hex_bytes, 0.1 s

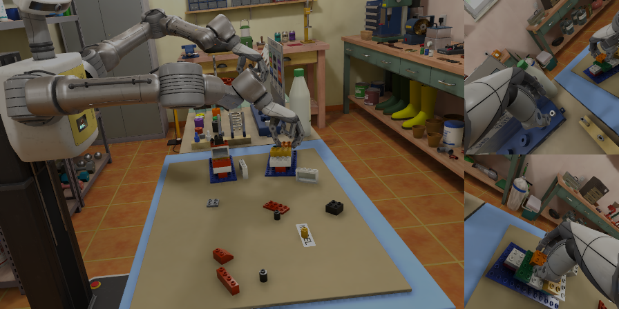R 136 446 1165, 0 100 0, 98 0 -19, 32, tips 15 27 133, 26 74 136, 7 75 135, -11 47 60. L 50 292 1446, 0 100 0, -99 0 17, 44, tips 14 -21 134, 26 -81 135, 7 -81 135, -11 -44 71. Base. Camera 520, -4 37 93, 100 9 0

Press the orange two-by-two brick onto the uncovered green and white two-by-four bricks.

8037FE7A28008008009927FF8127FF8008008008008008008007F381A80080080080080080093A800800800800800800800800800800800800800800800
